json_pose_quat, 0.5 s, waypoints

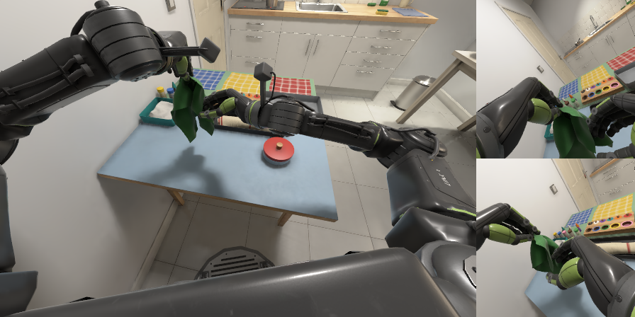R 479 28 255, 11 95 -31, 99 -12 -1, 30, tips 15 24 125, 21 70 126, 4 69 126, -12 70 122, -28 72 109. L 536 60 325, 49 -6 -87, -86 11 -50, 0, tips 12 -40 124, 21 -50 125, 2 -50 125, -13 -47 121, -28 -49 109. Base. Camera 97 -11 517, 60 -9 -79, -14 -99 0
{"right": {"position": [0.479, 0.028, 0.255], "rotation": [0.393, -0.605, -0.535, -0.439], "gripper": 0.030, "thumb": [0.015, 0.024, 0.125], "index": [0.021, 0.070, 0.126], "middle": [0.004, 0.069, 0.126], "ring": [-0.012, 0.070, 0.122], "little": [-0.028, 0.072, 0.109]}, "left": {"position": [0.536, 0.060, 0.325], "rotation": [0.171, -0.640, 0.724, -0.192], "gripper": 0.000, "thumb": [0.012, -0.040, 0.124], "index": [0.021, -0.050, 0.125], "middle": [0.002, -0.050, 0.125], "ring": [-0.013, -0.047, 0.121], "little": [-0.028, -0.049, 0.109]}, "base": [0.000, 0.000, 0.000]}

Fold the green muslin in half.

{"right": {"position": [0.478, 0.030, 0.254], "rotation": [0.391, -0.607, -0.515, -0.462], "gripper": 0.031, "index": [0.021, 0.069, 0.126]}, "left": {"position": [0.536, 0.059, 0.325], "thumb": [0.020, -0.077, 0.103], "index": [0.018, -0.027, 0.114], "middle": [0.005, -0.040, 0.120], "ring": [-0.013, -0.047, 0.122], "little": [-0.028, -0.050, 0.109]}}
